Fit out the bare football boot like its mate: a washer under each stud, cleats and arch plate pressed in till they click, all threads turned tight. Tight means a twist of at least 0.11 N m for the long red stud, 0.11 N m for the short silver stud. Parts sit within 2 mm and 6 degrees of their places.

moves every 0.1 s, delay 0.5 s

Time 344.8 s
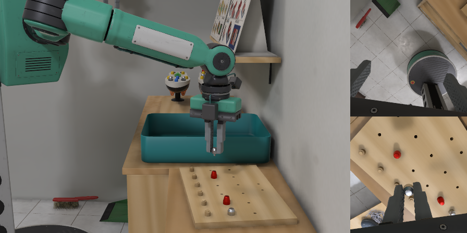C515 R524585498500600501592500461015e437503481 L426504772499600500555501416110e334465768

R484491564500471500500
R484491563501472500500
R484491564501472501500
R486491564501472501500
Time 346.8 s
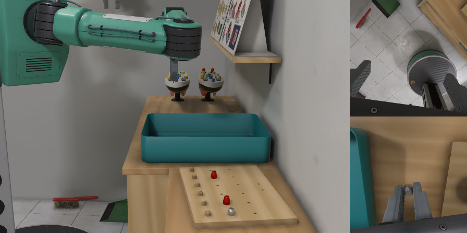C515 R498565644498600500470500595015e507524552 L426504772499600500555501416110e333465768

R496493562501471499500
R497499555501471499500
R498506545501473500500
R499514525501479500500
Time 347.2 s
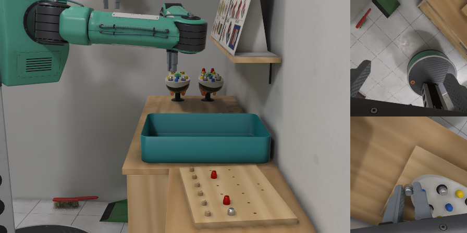C515 R496561672498600499432499573015e511521581 L426504773499600500555501416110e333465768

R501519507501487500500
R502513498501494500500
hold
hold
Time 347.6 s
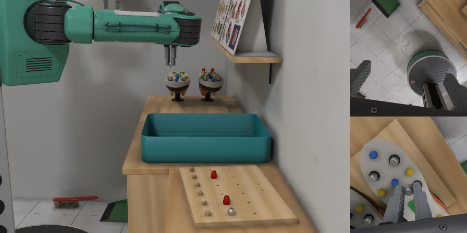C515 R494560698499600499407499537015e506519606 L426504773499600500555501416110e333465768

R499499499
hold
hold
R501499497
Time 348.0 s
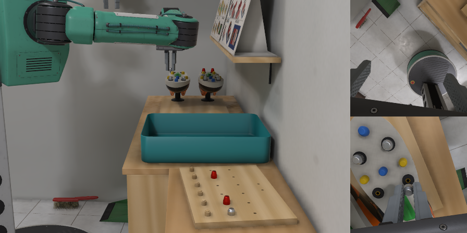C515 R495566700499600500403499525015e506522607 L426504772499600500555501416110e333465768

R501500496
hold
hold
hold
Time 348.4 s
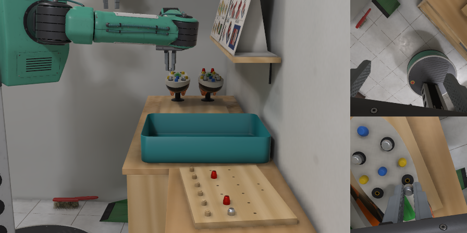C515 R494566700499600499403499525015e506522608 L426504773499600500555501416110e333465768

R499505499
R499510499501500499500
R499510498
R500507498
R500505499
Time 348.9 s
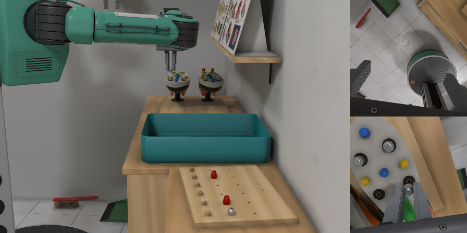C515 R495566699499600499403499525015e506522607 L426504773499600500555501416110e333465768

R500504499
hold
hold
R500501498500521500500
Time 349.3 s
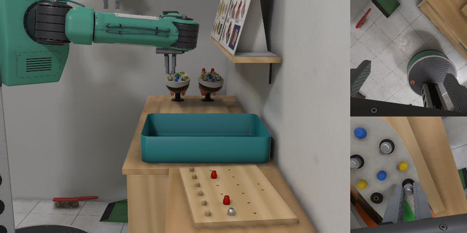C515 R495570699500600500403500525015e506524606 L426504773499600500555501416110e333465768

R500501498500543500500
R500501498500550501500
R500501498500551501500
R500501498500551500500
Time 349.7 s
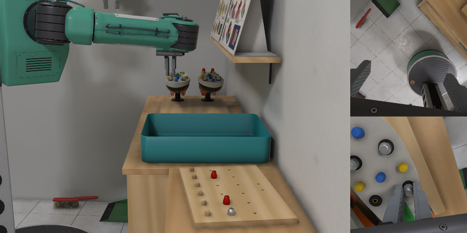C515 R495571699500600500403500525015e506524606 L426504773499600500555501416110e333465768

R500501498500551500500
R500501498500551501500
R500501498500551500500
R500501498500552500500
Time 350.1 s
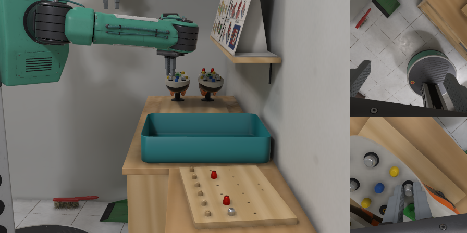C515 R495571699500600500435500576015e506526607 L426504773499600500555501416110e333465768

R500501498500552500500
R500501498500551500500
R500501498500551500500
R500501498500551500500
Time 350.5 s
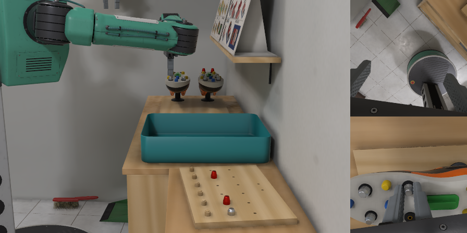C515 R495571699499600500506500600015e505528607 L426504773499600500555501416110e333465768

R500501498500551500500
R500501498500551500500e497511502
R499501498500551500500
R499501498500551500500
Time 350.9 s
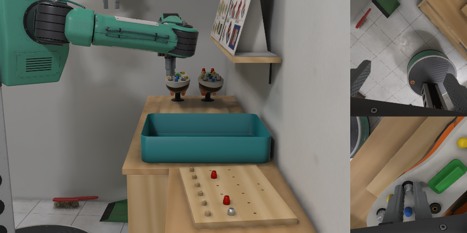C515 R495571699499600500568500573015e505529607 L426504773499600500555501416110e333465768

R499501498500551500500
R499501498500551500500e500499501
R499501498500551500500e501495500
R499501498500551500500
